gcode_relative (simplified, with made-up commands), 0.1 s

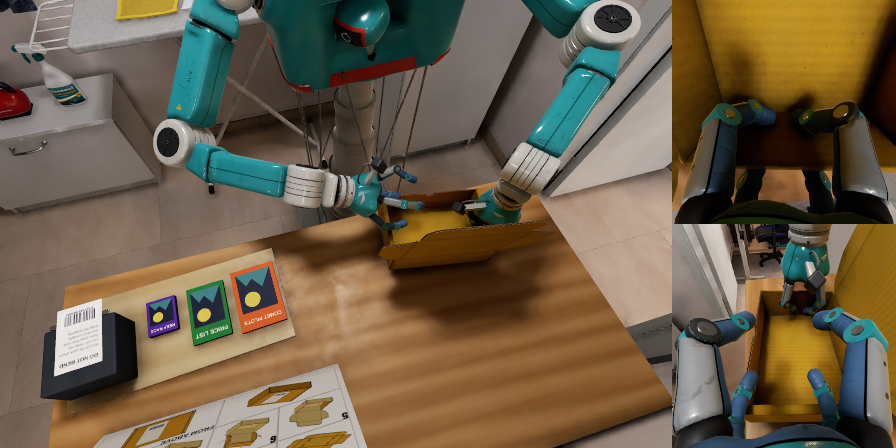R 456 -55 115, 20 91 -36, 64 -40 -65, 74, tips 0 -43 123, 42 0 123, 0 45 123, -49 0 123. L 530 112 26, 0 0 -100, -83 -56 0, 11, tips 0 17 117, 19 0 119, 0 -7 118, -7 0 119. Base. Camera 781 -302 708, -47 14 -87, 30 95 -1

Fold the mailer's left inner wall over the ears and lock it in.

T1 G91 G1 X-6.9 Y22.9 Z5.0 A-0.1 B-0.2 C-0.5 S72.7
T1 M100 (middle) 0.0 -2.7 0.0
T1 M100 (ring) 6.6 0.0 0.3
T2 G91 G1 X0.0 Y0.0 Z0.0 A0.0 B0.0 C0.0 S0.0
